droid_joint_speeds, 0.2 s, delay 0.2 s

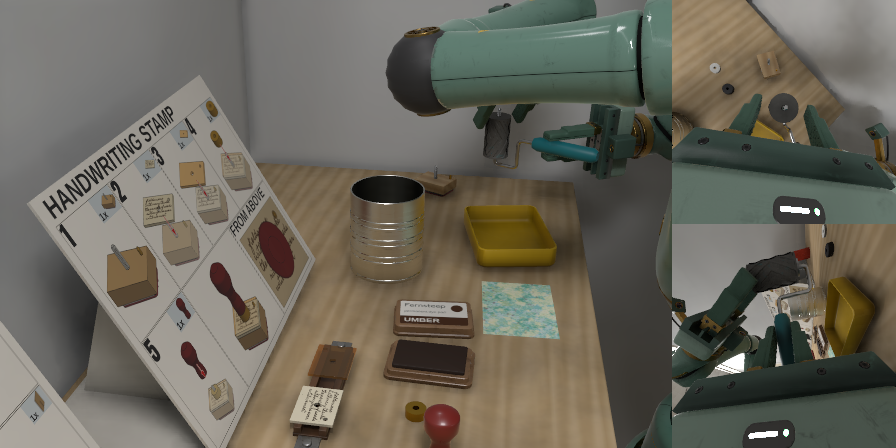R joints -25 18 -5 134 100 -41 -154, 347 -101 945, 64 77 0, 1 0 -100, 21. L joints 87 7 -88 112 80 -101 -77, 431 -97 978, 46 -30 -84, -55 -84 -1, 60. Torso joints 314. Base. Camera -19 1025 1361, 50 -75 -43, -83 -55 -1

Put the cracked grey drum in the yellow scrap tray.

[0.00, 0.00, 0.00, 0.00, 0.00, 0.00, 0.00, 1.00, -0.06, -0.01, -0.03, -0.05, -0.09, 0.06, -0.05, 0.46, 0.000, 0.000, 0.000, 0.00]
